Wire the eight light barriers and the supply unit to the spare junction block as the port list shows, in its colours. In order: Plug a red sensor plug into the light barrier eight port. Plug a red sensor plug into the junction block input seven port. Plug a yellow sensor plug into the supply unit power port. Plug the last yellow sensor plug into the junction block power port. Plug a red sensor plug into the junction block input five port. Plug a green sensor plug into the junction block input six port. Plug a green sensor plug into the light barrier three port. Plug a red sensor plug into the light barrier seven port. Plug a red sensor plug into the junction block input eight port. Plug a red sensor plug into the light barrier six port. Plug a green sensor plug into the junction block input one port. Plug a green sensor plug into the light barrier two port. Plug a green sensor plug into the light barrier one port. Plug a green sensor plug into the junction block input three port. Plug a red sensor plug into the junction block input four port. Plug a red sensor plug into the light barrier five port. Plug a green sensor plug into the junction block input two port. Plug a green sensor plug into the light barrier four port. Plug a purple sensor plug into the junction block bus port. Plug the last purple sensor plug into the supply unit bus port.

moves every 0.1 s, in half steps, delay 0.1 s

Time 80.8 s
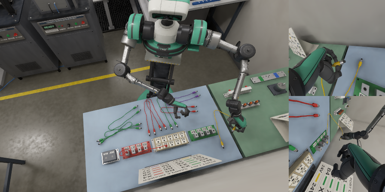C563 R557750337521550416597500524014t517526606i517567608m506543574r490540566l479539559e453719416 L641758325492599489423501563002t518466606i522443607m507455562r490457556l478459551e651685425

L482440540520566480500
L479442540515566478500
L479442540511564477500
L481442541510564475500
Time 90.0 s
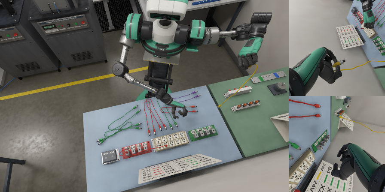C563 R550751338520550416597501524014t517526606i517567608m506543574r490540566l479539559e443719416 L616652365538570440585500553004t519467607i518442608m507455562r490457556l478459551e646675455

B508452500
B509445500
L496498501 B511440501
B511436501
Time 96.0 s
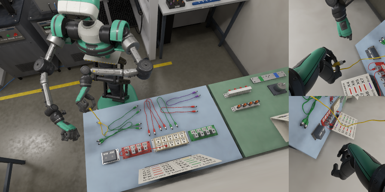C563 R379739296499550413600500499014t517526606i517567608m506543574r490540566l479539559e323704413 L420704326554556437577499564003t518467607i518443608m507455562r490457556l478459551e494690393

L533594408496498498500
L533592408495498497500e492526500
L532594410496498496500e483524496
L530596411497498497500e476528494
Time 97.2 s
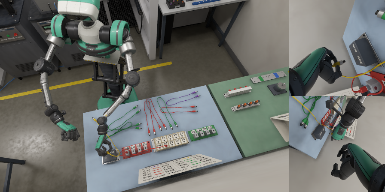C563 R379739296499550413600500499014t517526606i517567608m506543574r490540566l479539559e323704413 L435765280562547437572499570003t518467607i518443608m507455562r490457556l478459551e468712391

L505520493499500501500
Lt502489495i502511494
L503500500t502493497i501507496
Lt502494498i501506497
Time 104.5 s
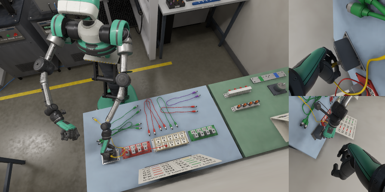C563 R379739297499550413600500499014t517526606i517567608m506543574r490540566l479539559e323704413 L439778278564546438572494570001t516465605i518442608m507455562r490457556l478459551e458715391

L504520507
L501520507
L500520506
L500520503
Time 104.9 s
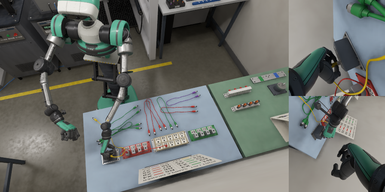C563 R379739297499550413600500499014t517526606i517567608m506543574r490540566l479539559e323704413 L438778278564547439571494570001t516465605i518442608m507455562r490457556l478459551e458715391

L500520500
L501524501
L504528504
hold
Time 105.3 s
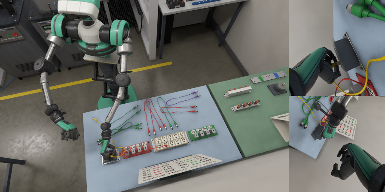C563 R380739297499550413600500499014t517526606i517567608m506543574r490540566l479539559e323704413 L438778278564546439571494570001t515465605i518442608m507455562r490457556l478459551e457715392

L504524504
L504514502
L503504500
L501498499
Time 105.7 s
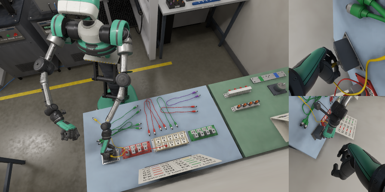C563 R379739297499550413600500499014t517526606i517567608m506543574r490540566l479539559e323704413 L438778278564547439572494570001t515465605i518442608m507455562r490457556l478459551e459715391

L501496499
L501496499
hold
hold
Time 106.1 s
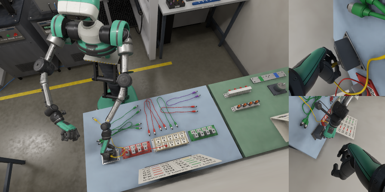C563 R379739296499550413600500499014t517526606i517567608m506543574r490540566l479539559e323704413 L439778278564547439572493569001t517465605i518442608m507455562r490457556l478459551e460715391

hold
L500498500
L501500501
L503500500
L501506501
L503510503t502482490i504519488
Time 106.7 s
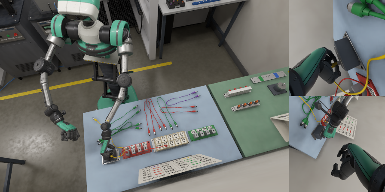C563 R379739296499550413600500499014t517526606i517567608m506543574r490540566l479539559e323704413 L439778278564547439572493570001t516465605i518442608m507455562r490457556l478459551e459715391

L503512503t503480488i505521486
L503514503
L504518502
L506520500
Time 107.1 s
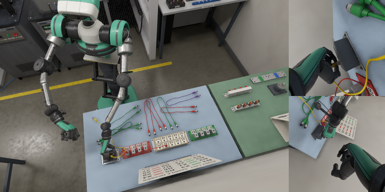C563 R379739297499550413600500499014t517526606i517567608m506543574r490540566l479539559e323704413 L439778278564547439572494570001t515465604i518442608m507455562r490457556l478459551e458715391

L507520502
L507520505
L505520506
L504520507
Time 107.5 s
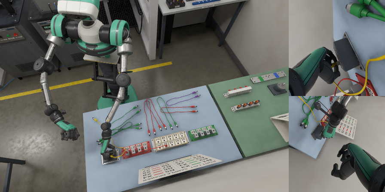C563 R379739297499550413600500499014t517526606i517567608m506543574r490540566l479539559e323704413 L439778278564547438572494570001t515464604i518442608m507455562r490457556l478459551e458715392

L501520507
L500520506
L500520503
L500520500
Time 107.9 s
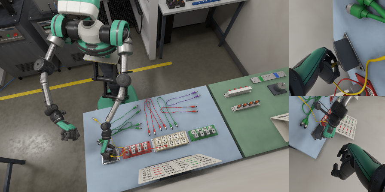C563 R379739297499550413600500499014t517526606i517567608m506543574r490540566l479539559e323704413 L438778278564547439571494570001t514464604i518442608m507455562r490457556l478459551e458715392

L501524501
L505528503
hold
L504524502
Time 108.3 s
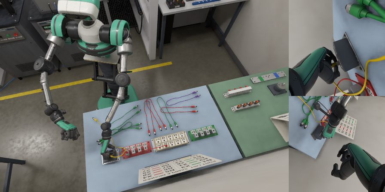C563 R379739297499550413600500499014t517526606i517567608m506543574r490540566l479539559e323704413 L439779278564547438571495570001t513464604i518442608m507455562r490457556l478459551e457715392

L503514500
L503504500
L501498499
L503496497
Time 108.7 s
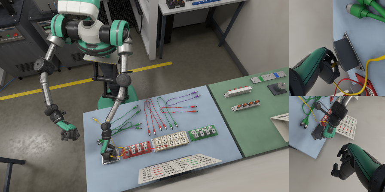C563 R379739296499550413600500499014t517526606i517567608m506543574r490540566l479539559e323704413 L439778278564547439572494570001t515464604i518442608m507455562r490457556l478459551e459715391

L501496499
L501496499
hold
hold
L501498499497500503500
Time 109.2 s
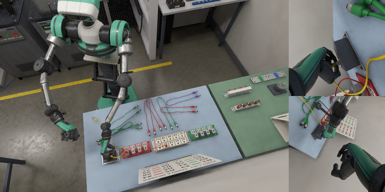C563 R379739296499550413600500499014t517526606i517567608m506543574r490540566l479539559e323704413 L439778278564547439572493569001t516464605i518442608m507455562r490457556l478459551e459715391

L501498499496500504500t503485492i504517490
L501498499494500505500t501495498i501506497
L501498499494500505500t500501500i500501500
L501498499496500504500t500501500i500499500
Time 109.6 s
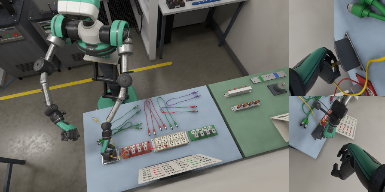C563 R379739296499550413600500499014t517526606i517567608m506543574r490540566l479539559e323704413 L439778278562547437572498570002t515465605i518441609m507455562r490457556l478459551e461716392

L501496499t500502500i500499499
L501488499t500502500i500498499
L500478503501500504500t500503500e526484493
L497462511508502509500t500509501i499491499m500501504r500501504l501502502e551476492
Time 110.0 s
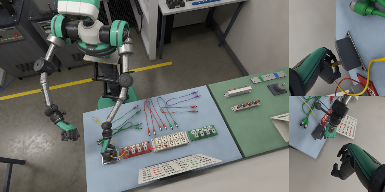C563 R379739296499550413600500499014t517526606i517567608m506543574r490540566l479539559e323704413 L439776278561547437572500570006t515468605i518439608m507455562r490457556l478459551e463715391

L493452522515504514500t501509501m500501506l500502505e570470494
L488446538526508523500t501505501i499494500m500500507r500502507l500501504
L481444554535512530500m500500506l500501506
L476450567543514536500m500500506r500500503
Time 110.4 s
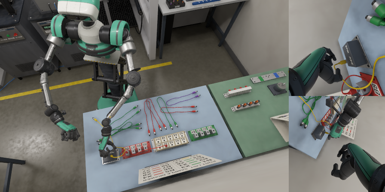C563 R380739296499550413600500499014t517526606i517567608m506543574r490540566l479539559e323704413 L436766285550565443576500566018t516476606i517430608m507456570r490459562l478461556e480707391

L472460576549516537500t501500500r500500502l501500504
L469470582552516537500r500500502
L468482585552516537500
L467496586553516536500r500500502
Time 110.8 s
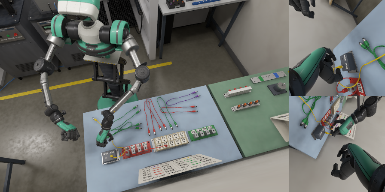C563 R379739296499550413600500499014t517526606i517567608m506543574r490540566l479539559e323704413 L429761303524591466583499556017t517476606i517430608m507456574r490459565l479461560e492700394

L467506586555516534500
L468520585556516533500
L470534580556516530500
L472552571558516529500
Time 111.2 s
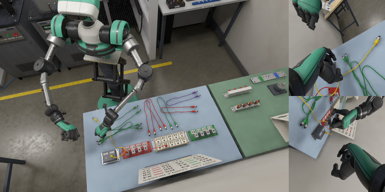C563 R380739296499550413600500499014t517526606i517567608m506543574r490540566l479539559e323704413 L421765321500600501589499546018t517476606i517430608m507456574r490459566l479461560e493702395

L475562562558516526500
L480568550554514524500
L485564537547512520500
L490550525533508513500
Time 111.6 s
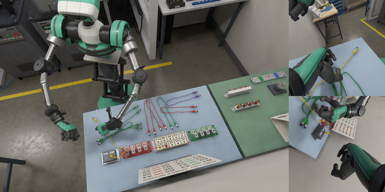C563 R380739296499550413600500499014t517526606i517567608m506543574r490540566l479539559e323704413 L417777333486591538593500536018t517476606i517430608m507456574r490459566l479461560e480711393

L495532515521506508500
L498516507
hold
L500500500501500499500
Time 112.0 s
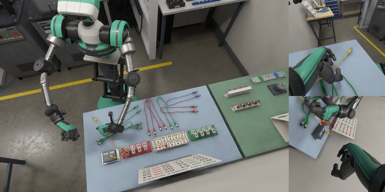C563 R379739296499550413600500499014t517526606i517567608m506543574r490540566l479539559e323704413 L416781335483587547594500533018t517476606i517430608m507456574r490459566l479461560e472714392

hold
L500498500
hold
hold
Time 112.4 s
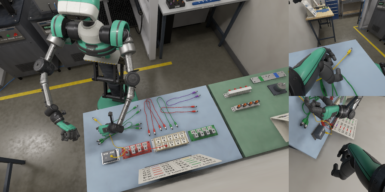C563 R379739296499550413600500499014t517526606i517567608m506543574r490540566l479539559e323704413 L416781335484587547594500533018t517476606i517430608m507456574r490459566l479461560e472713392

L497492503500494500500
L490484507500486500500
L479472513499474501500e570494518
L466468519499464501500
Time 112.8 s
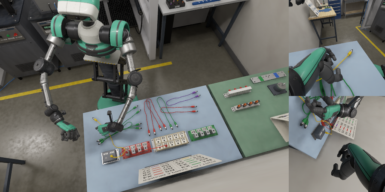C563 R379739296499550413600500499014t517526606i517567608m506543574r490540566l479539559e323704413 L413778336479587545591499542017t517476606i517430608m507456574r490459566l479461560e480713394

L454478530499452501500
L446494535500446500500
L450510534499448501500
L457522527500456503500
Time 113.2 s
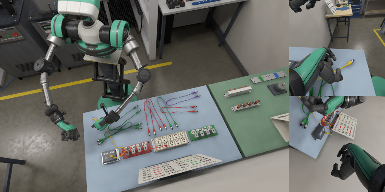C563 R380739297499550413600500499014t517526606i517567608m506543574r490540566l479539559e323704413 L403777342466587535570499571017t517476606i517430608m507456574r490459566l479461560e493711400

L471528518500468503500e510494502
L482522510500480503500
L494512505500490500500
hold
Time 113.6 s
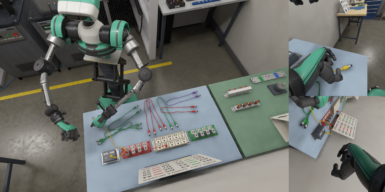C563 R379739296499550413600500499014t517526606i517567608m506543574r490540566l479539559e323704413 L399781345459587529558500582017t517476606i517430608m507456574r490459566l479461560e494711400

L500498500
hold
L499500501
L491510505
L482520513
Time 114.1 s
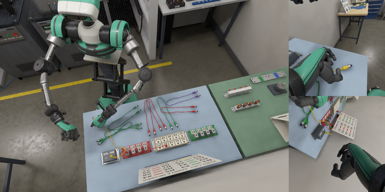C563 R380739296499550413600500499014t517526606i517567608m506543574r490540566l479539559e323704413 L398782345460587529558500582017t517476606i517430608m507456574r490459566l479461560e494711400

L472534523
L466542525
L472546520
L485542511
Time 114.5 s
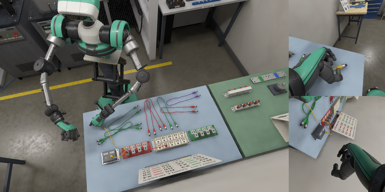C563 R379739296499550413600500499014t517526606i517567608m506543574r490540566l479539559e323704413 L392790349460587529558499582017t517476606i517430608m507456574r490459566l479461560e489715400

L496530504
L500520503
L501510499
hold
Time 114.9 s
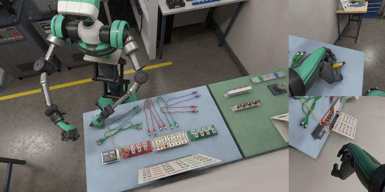C563 R380739297499550413600500499014t517526606i517567608m506543574r490540566l479539559e323704413 L391794350459587529558500582017t518476606i517431607m507456574r490459566l479461560e487718400

hold
Lt499498501i500502501
Lt499495501i500504501
L501506501i501505500
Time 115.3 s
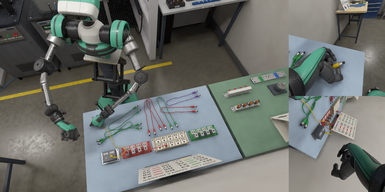C563 R380739297499550413600500499014t517526606i517567608m506543574r490540566l479539559e323704413 L391794349459587529557500582015t518475606i517433608m507456574r490459566l479461560e487718400

Lt499496500i500505500
Li500505500
Lt499498500i500505500
Lt499497500i500505500
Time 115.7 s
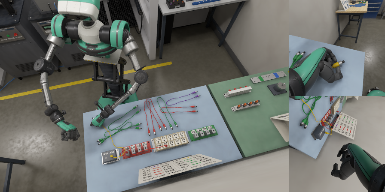C563 R380739297499550413600500499014t517526606i517567608m506543574r490540566l479539559e323704413 L391794349459587529557500582009t518471606i518439607m507456574r490459566l479461560e487718400

Li500504500
Lt499502500i501504500
Lt499502500i501504500
Lt499497499i500502499
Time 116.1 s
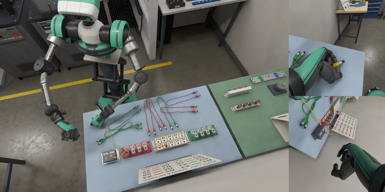C563 R380739297499550413600500499014t517526606i517567608m506543574r490540566l479539559e323704413 L391794349459587529557500582006t518471606i519444607m507456574r490459566l479461560e487718400

Lt500491498i501505497m500500498r500500497l500500498
Lt500486495i501509494m500500497
Lt500486494i502511494m500500497r500500497l501500497
Li502512494m500500497r500500497
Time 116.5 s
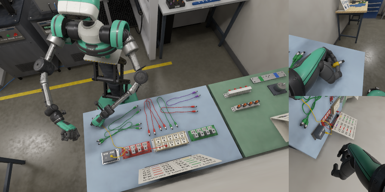C563 R380739297499550413600500499014t517526606i517567608m506543574r490540566l479539559e323704413 L391794349459587529557500582003t519467606i519443607m507456571r490459563l479461558e487718400

Lm500500497r500500497l501500497
Lt500487494i501513493m500500497r500500497
Li496512493m500500497r500500497l500500498
Lm500500497l500500498
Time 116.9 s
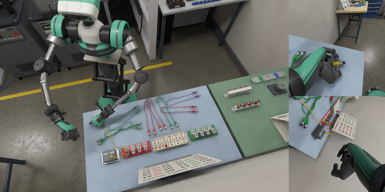C563 R379739297499550413600500499014t517526606i517567608m506543574r490540566l479539559e323704413 L391794350459587529557500582002t518466605i521443608m507456568r490460560l479461555e487718400

Li501514492m500500497r500499497l500500498
hold
Lm500500497l500499498
L501504501
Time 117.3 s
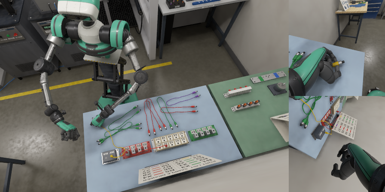C563 R379739297499550413600500499014t517526606i517567608m506543574r490540566l479539559e323704413 L391794349459587528558500582002t517466606i518443608m507456564r490459557l479460552e487718400

L501502501m500499498r499499499
L503496500
L503486500r499499499l500499499
L500472500t502489495i503513493r500499499
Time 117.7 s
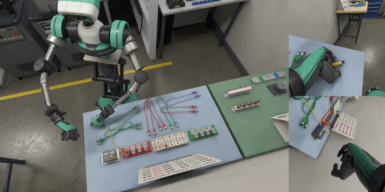C563 R380739296499550413600500499014t517526606i517567608m506543574r490540566l479539559e323704413 L391793350460587529558500582002t517466606i518442608m507455562r490458556l478459551e488717400

L500458500t501493497i502509495
L501450501t501495498i502508496e519474494
L499456501e514476495
L500468500t501494497e510482496
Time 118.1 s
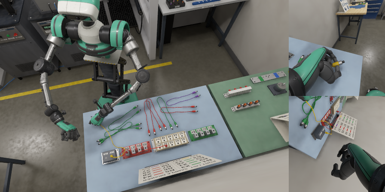C563 R380739296499550413600500499014t517526606i517567608m506543574r490540566l479539559e323704413 L392784350460587529557500582003t517466606i519442609m507455562r490457556l478459551e491713399

L499482501
L500494500
hold
hold
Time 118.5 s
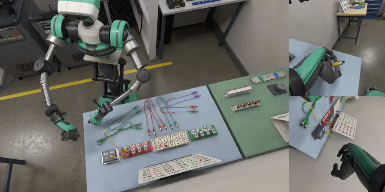C563 R379739296499550413600500499014t517526606i517567608m506543574r490540566l479539559e323704413 L391782350460587529557499582003t517466606i519442609m507455562r490457556l478459551e491712399

R494498511503502500500 L506490497497500497500
R483498523506506500500 L516478494495500494500
R465496542510512499500 L533462489491500487500
R451496562514514498500 L549450483485500481500
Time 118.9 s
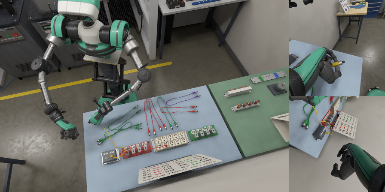C563 R376739301495553415600500494014t517526606i517567608m506543574r490540566l479539559e316701415 L395778348464590526557500582003t518466606i519442609m507455562r490457556l478459551e494709399

R433496578519518497500 L571444474483500475500
R420498588521522497500 L587446468480500472500t501492497i501510495
R412498587523524496500 L600454464479500471500t501491496i501511494
R409496584523524496500e427478571 L604462463479500468500t501489495i502513493e541458519
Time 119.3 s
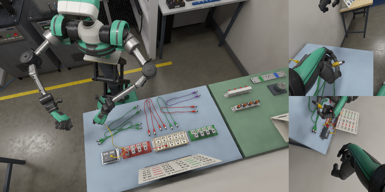C563 R360739318485564425598499480014t517526606i517567608m506543574r490540566l479539559e298696427 L413768342481598512557501582003t517466606i518442609m507455562r490457556l478459551e503700402

R408496583524524494500e435476574 L607470461479502468500t502488494i503514492e539458519
R406496581523526493500e442478576 L608476459480502469500t502487493i503515491
R403496581523526493500 L610480458480500469500t502488494i503513492
R403496581522524491500 L608482459478500469500t501493497i502509495
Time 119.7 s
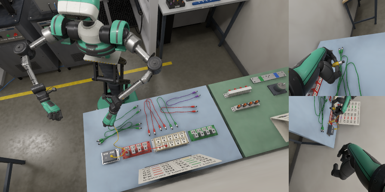C563 R340739335476576439593499462014t517526606i517567608m506543574r490540566l479539559e285691443 L436763333504600498558500582003t518466606i518443609m507455562r490457556l478459551e511693407

R403496581522524491500 L608486459478500469500i502508496
R403498581523524490500 L610490458478500469500
R402496580522524488500 L609492456478500469500t500494497
R402498580521524487500 L609496456479500468500
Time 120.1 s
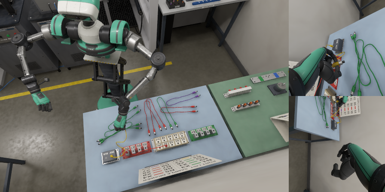C563 R320738353473585455585499447014t517526606i517567608m506543574r490540566l479539559e278687461 L460760323525595482558500582003t518466606i519442609m507455562r490457556l478459551e516691412

R401498578521524487500 L609500456480500469500t501493497i501509495
R401496578518524487500 L609502456478500469500t501492496i501510494
R401496578518524487500 L607506455478502469500t501490495i501511493
R399496579518524484500 L606510453478502469500t502489495i502512493e501502501
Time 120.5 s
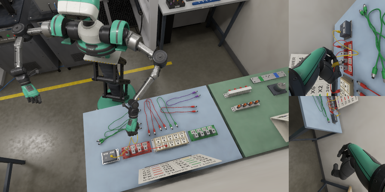C563 R300738370475592471574499433014t517526606i517567608m506543574r490540566l479539559e276682479 L483760313545584468558500581003t517466606i518443609m507455562r490457556l478459551e518691415

R399496579518524484500 L606516453478500469500t502488494i503513492
R401496578517524483500 L602522452478500469500t502486493i503514491
R399498577517524483500 L596534452479500471500
R401498575514524482500e510490547 L588542451477502472500
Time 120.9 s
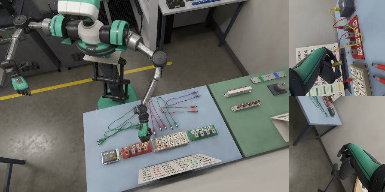C563 R280737386483597486561499421014t517526606i517567608m506543574r490540566l479539559e278678493 L505764303561566457558499582002t517466606i518443609m507455562r490457556l478459551e516694414

R411498569512522484500e509498540 L573548456479502473500t502487493
R426496558509518486500e507498526 L556550461481500476500
R445496541508512491500 L536540471487500482500
R465500526506508495500 L519530483493500490500
